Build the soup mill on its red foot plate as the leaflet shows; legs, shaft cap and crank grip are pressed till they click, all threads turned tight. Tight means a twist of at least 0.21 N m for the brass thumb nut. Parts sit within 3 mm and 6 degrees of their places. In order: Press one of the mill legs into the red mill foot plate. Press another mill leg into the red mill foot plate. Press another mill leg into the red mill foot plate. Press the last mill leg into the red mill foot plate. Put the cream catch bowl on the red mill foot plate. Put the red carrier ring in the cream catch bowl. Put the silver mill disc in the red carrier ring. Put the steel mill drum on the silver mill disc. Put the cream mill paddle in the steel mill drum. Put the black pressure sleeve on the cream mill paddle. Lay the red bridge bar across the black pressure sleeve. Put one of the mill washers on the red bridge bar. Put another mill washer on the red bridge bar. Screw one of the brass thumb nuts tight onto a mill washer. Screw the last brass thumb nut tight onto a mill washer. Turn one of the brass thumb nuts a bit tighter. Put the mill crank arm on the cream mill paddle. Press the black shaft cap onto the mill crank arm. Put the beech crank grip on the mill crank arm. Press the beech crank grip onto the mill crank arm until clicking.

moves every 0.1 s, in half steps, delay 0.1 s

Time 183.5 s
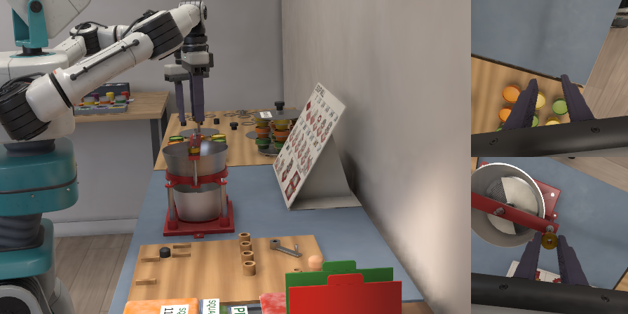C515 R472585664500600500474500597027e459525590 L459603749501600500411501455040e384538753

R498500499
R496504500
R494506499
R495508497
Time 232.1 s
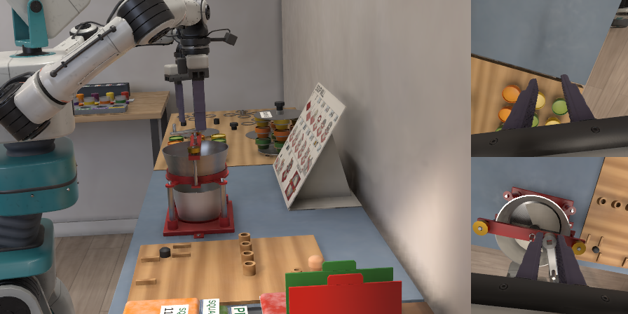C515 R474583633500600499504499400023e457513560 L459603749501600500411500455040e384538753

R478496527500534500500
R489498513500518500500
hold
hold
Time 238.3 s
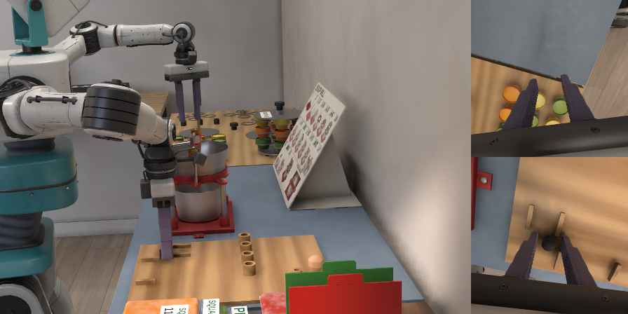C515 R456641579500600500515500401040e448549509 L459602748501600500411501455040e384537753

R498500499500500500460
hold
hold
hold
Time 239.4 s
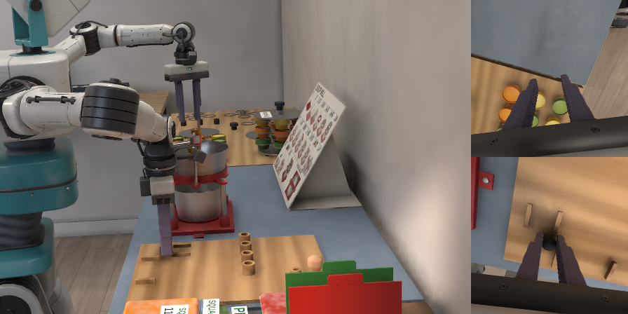C515 R456639579500600500515500401023e447548509 L459603749501600500411500455040e384537753

R505434516500488500500
R511422537500476500500
R513412555500462500500e529448546
R515408563499456502500e532444556
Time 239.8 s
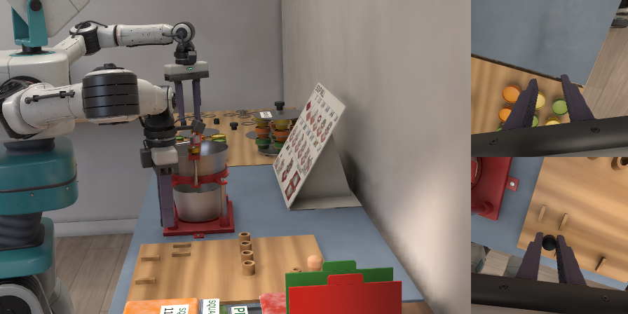C515 R458620587501600500533500406023e450539514 L459603748501600500411500455040e384537753

R516406566499454502500e528444556
R516404566502454501500
R516404566502454501500
R517408569500454500500
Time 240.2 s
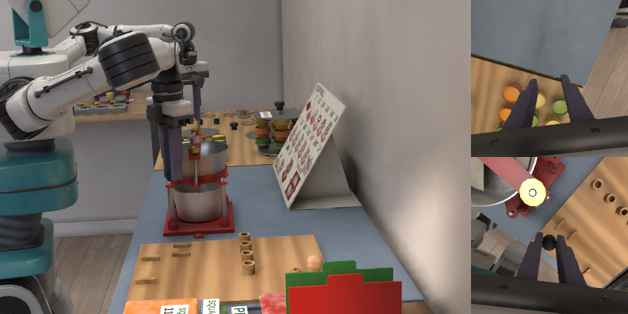C515 R461601600500600500560500420023e454530523 L459603749501600500411501455040e384537753

R519416574500450500500
R523444589500438500500
R527472603503428499500
R526488600503432499500e524498597
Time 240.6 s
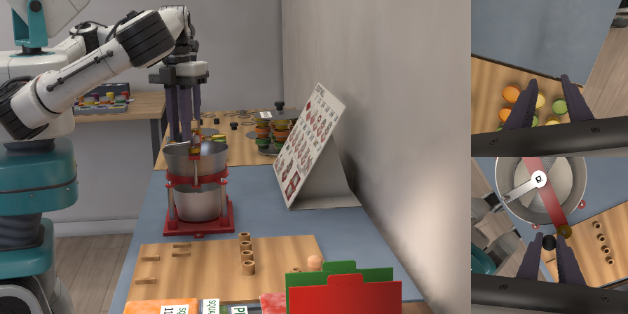C515 R465586618499600499589500454023e459523541 L459602748501600500411501455040e384537753

R521490584501442498500
R514492561501458498500
R512496539503472499500
R508500520503486499500
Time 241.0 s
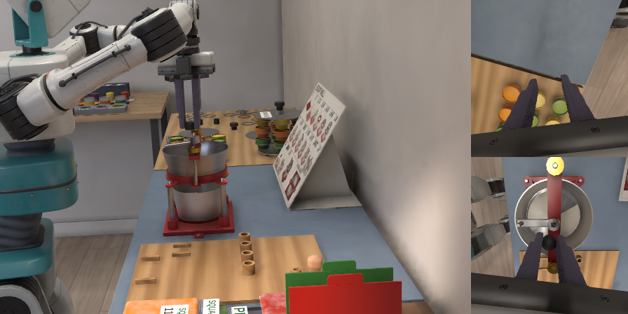C515 R469583635500600499600500491023e463523560 L459603749501600500411501455040e384538753

R504500506
hold
hold
R501502503
R502504505
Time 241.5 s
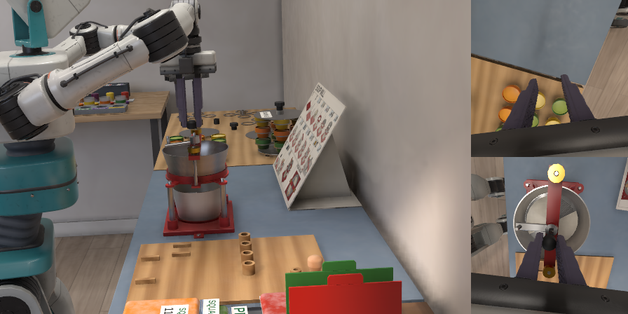C515 R470583637500600500600500495023e463524562 L459603749501600500411501455040e384538753

R501506507
R501506507
R503506508
R503508508
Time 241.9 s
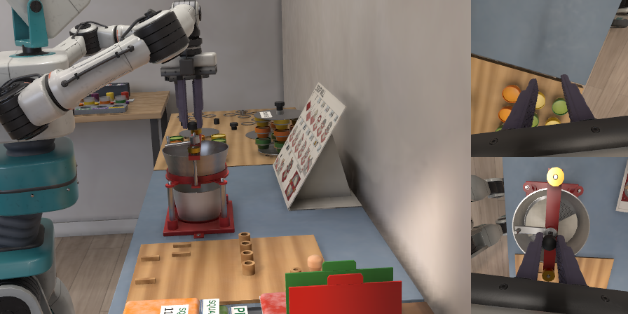C515 R470585638500600500600500495023e463524563 L459603749501600500411500455040e384538753

R503508508
R502508505
R501510503
R500512500
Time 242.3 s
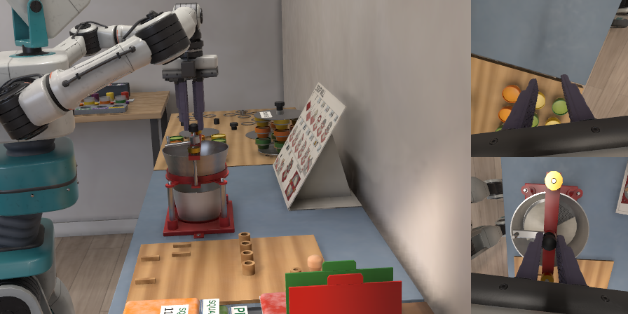C515 R470586640500600500600500495023e464525565 L459603749501600500411500455040e384538753

R498512499
R500510500
R500508500
hold
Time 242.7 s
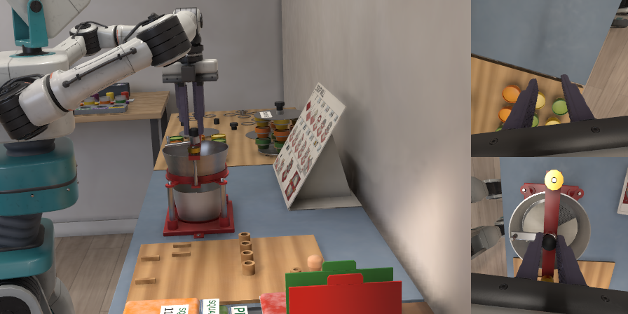C515 R470589640500600500600500495023e464526565 L459603749501600500411500455040e384538753

hold
R500510500
R500518500
R497524501
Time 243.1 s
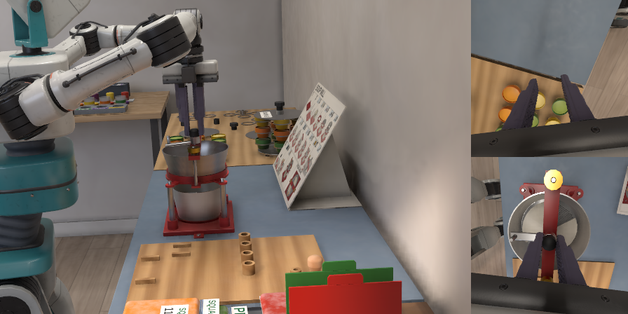C515 R471589640501600501600499495023e464526565 L459602748501600500411501455040e384537753

R497530501
R498532499
hold
hold
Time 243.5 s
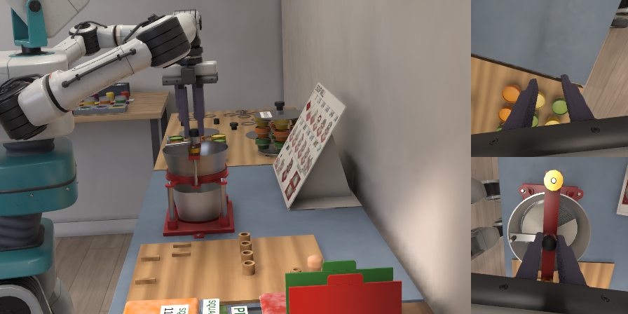C515 R471590640501600501600499495023e465527564 L459603748501600500411501455040e384538753

hold
R496518498
R498510499
R498502499
R496498498
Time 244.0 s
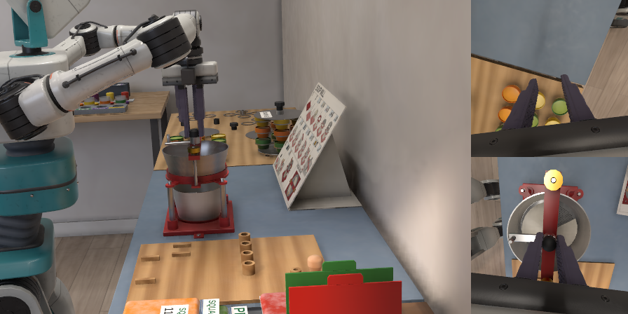C515 R471590640501600501600499495023e465527564 L459603749501600500411501455040e384538753

R496496498
hold
hold
hold
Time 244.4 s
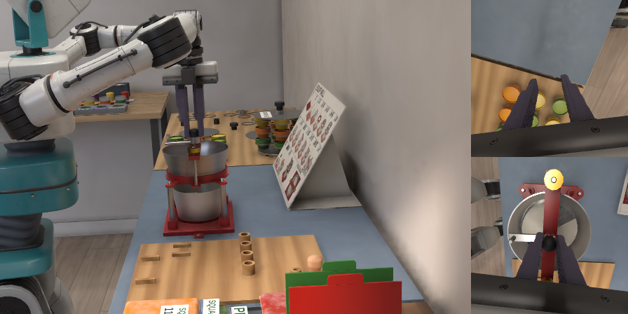C515 R470590640501600501600499495023e465527564 L459603749501600500411500455040e384538753

R500500500500500500500
hold
hold
hold
R500498500500500500513
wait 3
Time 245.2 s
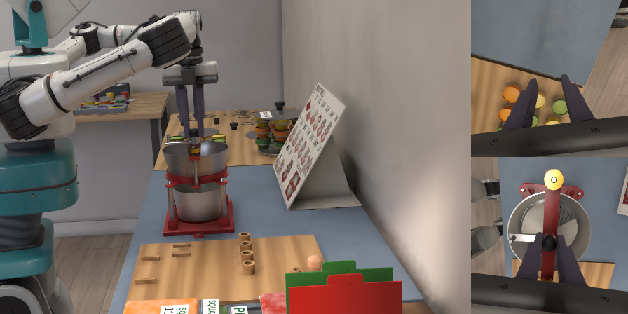C515 R470590640501600501600499495023e465527564 L459603749501600500411500455040e384538753

hold
hold
hold
hold
R498482499499500502500
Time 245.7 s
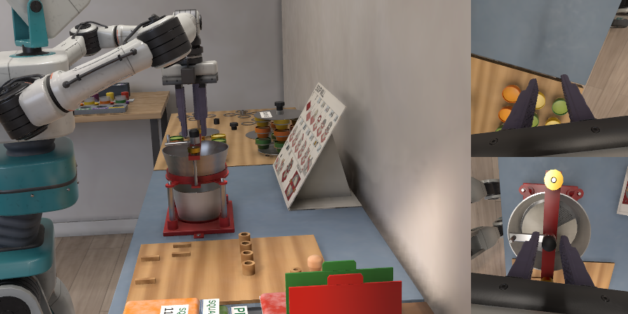C515 R470590640501600501600499495036e465527564 L459603749501600500411500455040e384538753

R500462496499500502507
R514460476
R531474451500498500510
R548498426
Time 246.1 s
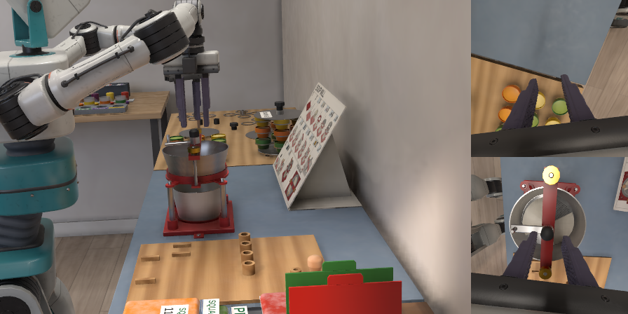C515 R473583636500600500600500495046e464525563 L459603749501600500411500455040e384538753

R558520410499498502500
R560534407
R560540407498498499500
R557544408e489528432
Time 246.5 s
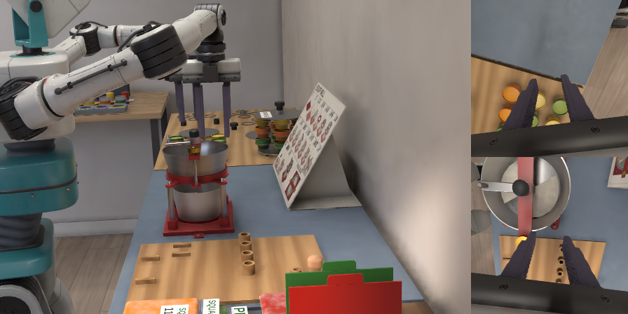C515 R487589614500600500600500497046e463532543 L459603749501600500411500455040e384538753

R559546409500498500500e486526437
R558546410500498500500
R558548410
R558548410498498499500
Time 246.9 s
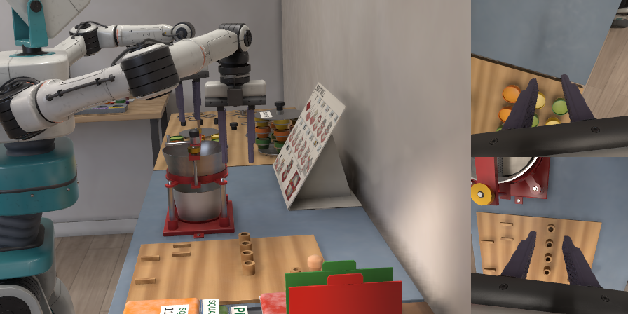C515 R498598596499600501600501498046e461536533 L459602749501600500411501455040e384537753

R558546410
R556546410500498500500
R556548410
R558548410499498497500
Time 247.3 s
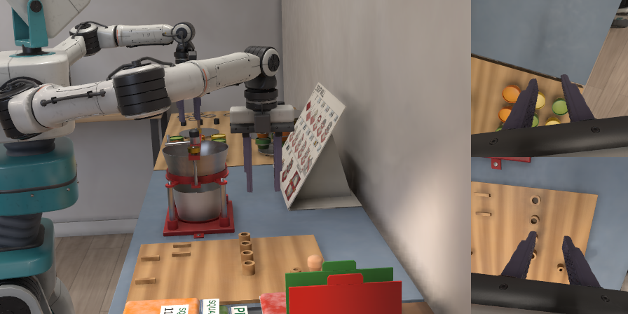C515 R511608576499600501600501500046e458543524 L459603749501600500411501455040e384538753

R558548410
R558546410
R556544414500498500500e504518504
R549540424e508514511
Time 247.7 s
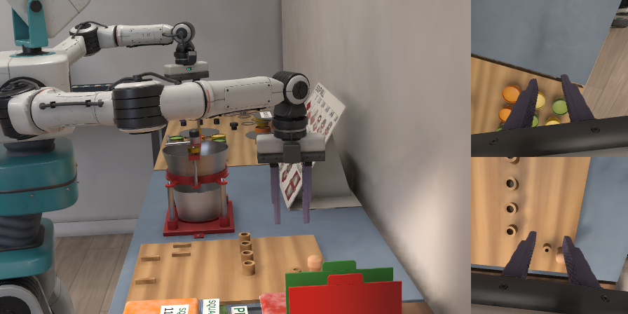C515 R524619556499600500600501501046e457549521 L459603749501600500411501455040e384538753

R543534436e512514517
R532526453499498497500
R522516469
R512508486
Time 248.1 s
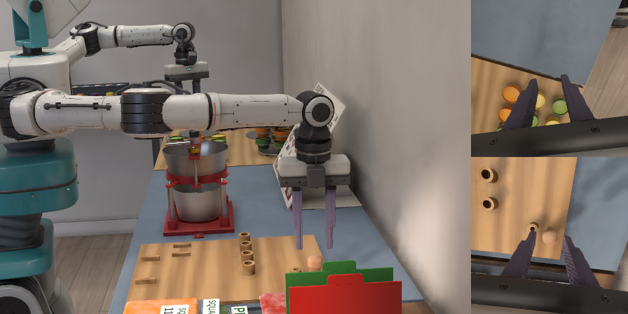C515 R533626542499600501600500502046e460553525 L459603749501600500411500455040e384538753

R504502497498500499500
hold
hold
hold
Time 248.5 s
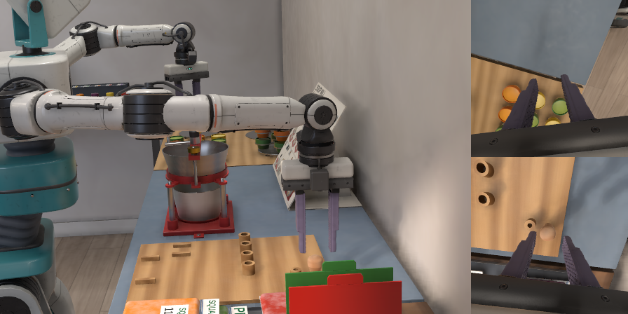C515 R533627542500600500600500502046e460553525 L459603749501600500411500455040e384538753

R498512504
R495524506
R496528504
R497526501
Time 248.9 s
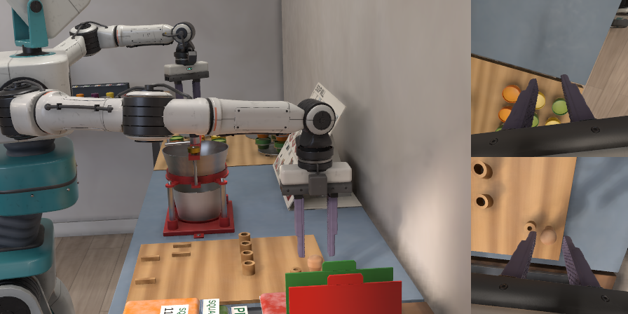C515 R533630543500600500600500502046e460554525 L459603749501600500411500455040e384538753

R499526502
R500522500
R500514500
hold
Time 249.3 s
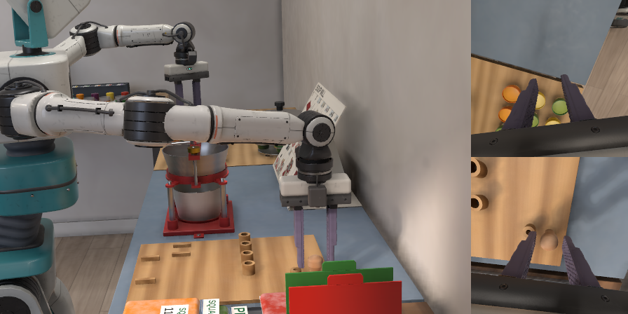C515 R532635543500600500600500502046e460557525 L459603749501600500411500455040e384538753

hold
R500498500500500500460
R500498500500500500460
R500500500500500500460
hold
R500500500500500500460
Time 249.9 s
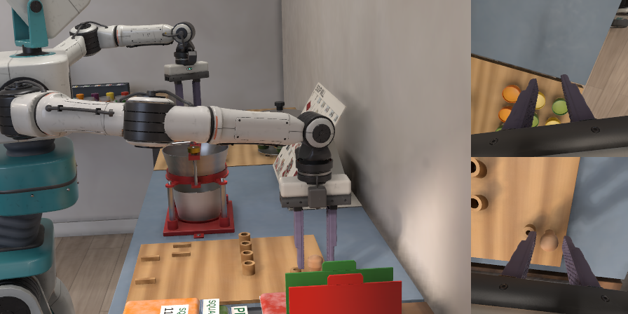C515 R532635543500600500600500502043e460557525 L459603749501600500411500455040e384538753

R500500500500500500490
R500500500500500500490
R500500500500500500490
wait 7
R500482500
R500462500
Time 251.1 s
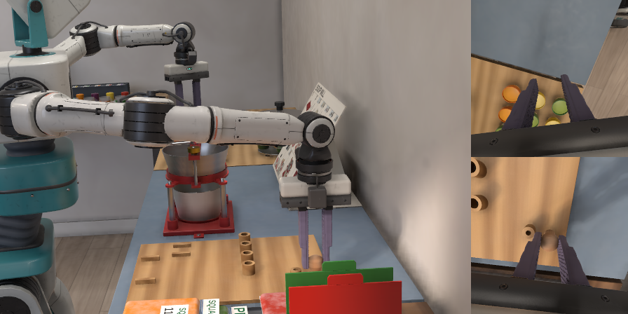C515 R532635543500600500600500502028e460557525 L459603749501600500411500455040e384538753

R499450502
R494446508
R476446530
R455446554500498500500
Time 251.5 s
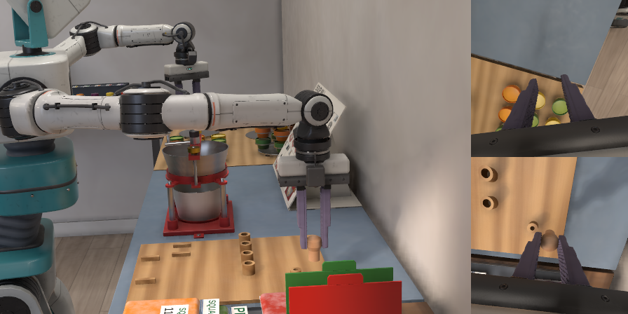C515 R530622546500600500600500502028e459551523 L459603749501600500411500455040e384538753

R441446569500496500500
R432446578501494503500
R430448582501494503500e490472493
R430448582501496503500e494470499
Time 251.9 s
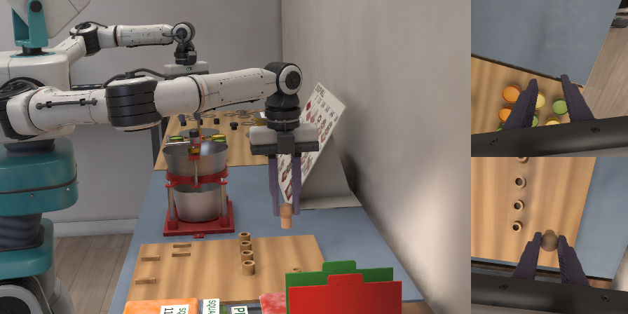C515 R518612560501600499600499506028e455547519 L459603749501600500411500455040e384538753

R430446583501496503500
R431446584502494501500
R431448584501494503500
R431448584501496503500
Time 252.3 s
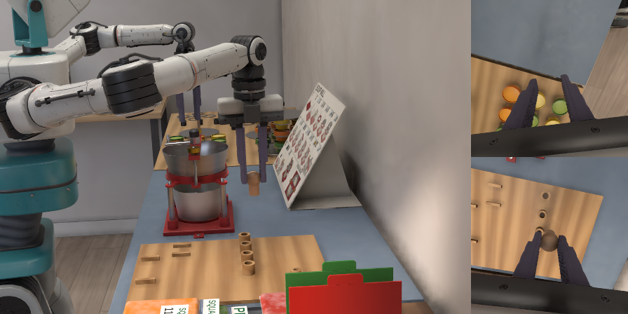C515 R503600578501600500600499509028e455541520 L459603749501600500411500455040e384537753

R432446582502496501500
R430446582502494501500e512462539
R430446582501494503500e512456548
R432450582499496502500
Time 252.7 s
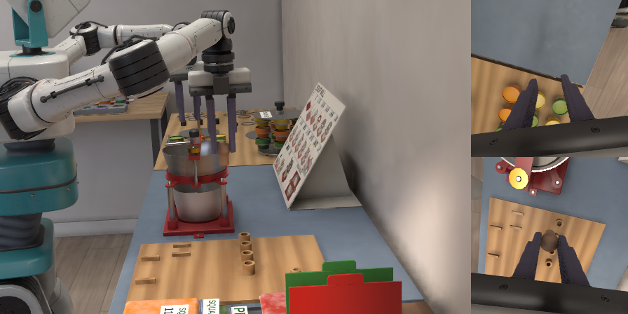C515 R487588596501600500599499513028e458534527 L459603748501600500411500455040e384537753

R430460586500496500500
R428472587502494501500
R425482588502494501500
R425488588502494501500e506468574
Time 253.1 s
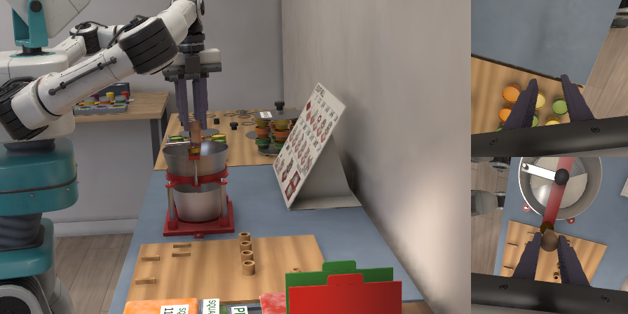C515 R469580618500600500599500517028e461525544 L459603749501600500411500455040e384538753

R433492581
R445494566502496501500
R460496549
R475496532502498501500
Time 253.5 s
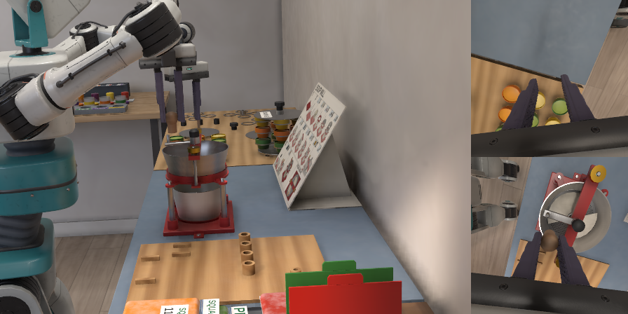C515 R457578632500600500598500520028e461520556 L459603749501600500411500455040e384538753

R488498516
hold
R500500500
hold
hold
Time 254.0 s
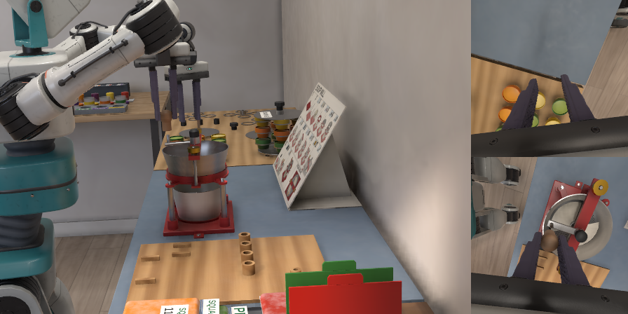C515 R454578635500600500598500521028e461519560 L459603749501600500411501455040e384538753

R501502503
R501506507
R500508509
R499506511
R499506511
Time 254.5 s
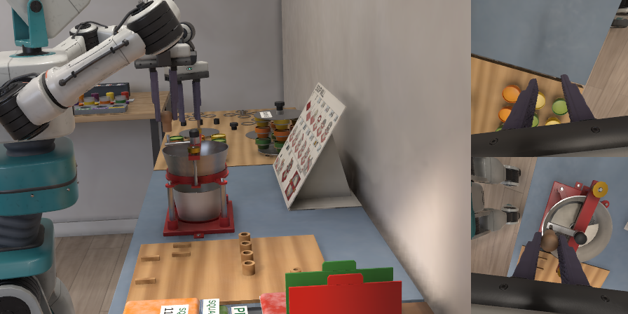C515 R455579636500600500598500521028e461520561 L459603749501600500411500455040e384538753

R500506509
R499508506
R498510504
R500510500
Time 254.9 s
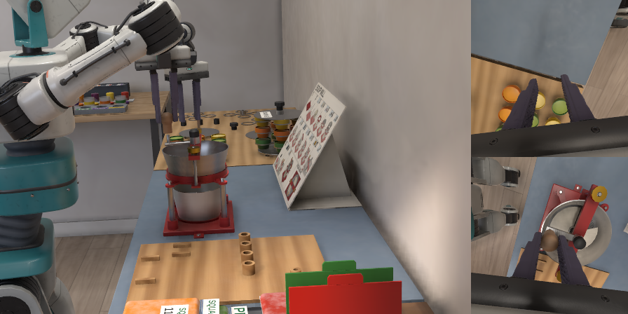C515 R454580638500600500598500521028e461520563 L459603749501600500411500455040e384538753

R500510500
R500512500
R500512500
R500510500
